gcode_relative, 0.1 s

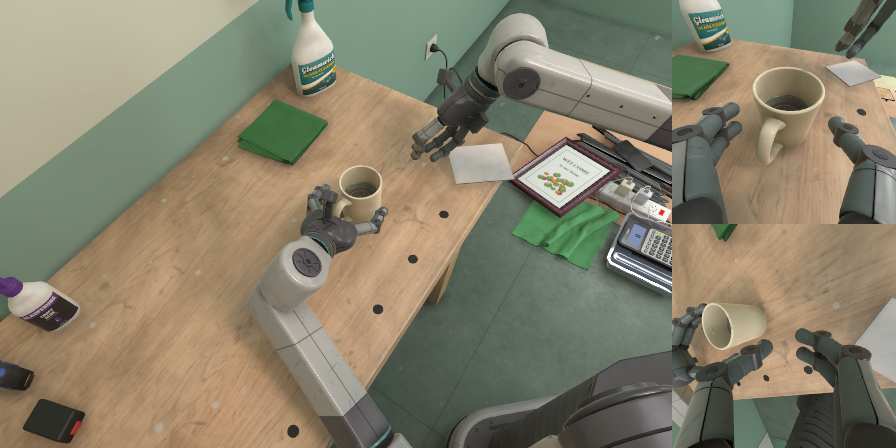R 609 249 109, 3 48 -88, 34 -83 -44, 25, tips 0 -21 145, 12 20 146, -12 21 146. L 546 402 72, 76 -47 -45, -53 -85 -1, 98, tips 0 59 146, 12 -57 147, -12 -56 147. Camera 94 457 726, 54 -2 -84, -16 -99 -7

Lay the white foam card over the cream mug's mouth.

T1 G91 G1 X6.4 Y-6.4 Z-4.6 A-0.1 B2.0 C-3.8 S27.9
T2 G91 G1 X-16.4 Y13.7 Z8.7 A0.7 B1.4 C-0.3 S98.9
